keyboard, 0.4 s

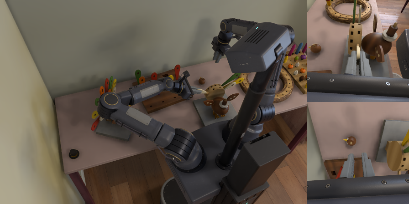R 345 1106 1146, -13 99 -5, 41 1 -91, 16. L 232 1145 949, 82 52 24, 28 0 -96, 6. Base. Camera 1318, 0 79 61, 100 0 0

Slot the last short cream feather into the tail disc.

L> d9 r2 w2 j1 x6
